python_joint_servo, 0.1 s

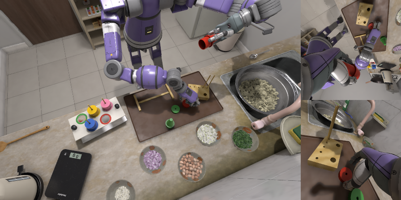R joints 79 20 -74 89 51 -60 21, 521 63 49, 0 0 -100, 70 72 0, 63, tips 15 8 124, 24 86 125, 7 86 125, -10 40 66. L joints 94 52 -42 95 -48 93 -9, 440 113 400, 16 -99 -5, 50 4 87, 33, tips 14 -22 124, 23 -70 125, 6 -71 125, -10 -43 56. Torso joints 494. Base. Camera 814 -256 855, -42 13 -90, 34 94 -2
right.servo_j([1.383, 0.343, -1.285, 1.554, 0.886, -1.047, 0.371])
right.gripper.move(0.063)
right.move_thumb(0.015, 0.008, 0.124)
right.move_index(0.024, 0.086, 0.125)
right.move_middle(0.007, 0.086, 0.125)
right.move_ring(-0.010, 0.040, 0.066)
left.servo_j([1.632, 0.901, -0.740, 1.661, -0.842, 1.622, -0.161])
left.gripper.move(0.033)
left.move_thumb(0.014, -0.022, 0.124)
left.move_index(0.023, -0.070, 0.125)
left.move_middle(0.006, -0.071, 0.125)
left.move_ring(-0.010, -0.043, 0.056)
torso.move(0.494)
base.move(0.000, 0.000, 0.000)

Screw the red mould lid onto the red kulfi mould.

right.servo_j([1.356, 0.339, -1.294, 1.531, 0.866, -1.016, 0.362])
right.gripper.move(0.057)
right.move_thumb(0.015, 0.012, 0.124)
right.move_index(0.024, 0.081, 0.125)
right.move_middle(0.007, 0.082, 0.125)
left.gripper.move(0.018)
left.move_thumb(0.017, -0.051, 0.115)
left.move_index(0.022, -0.055, 0.121)
left.move_middle(0.005, -0.055, 0.119)
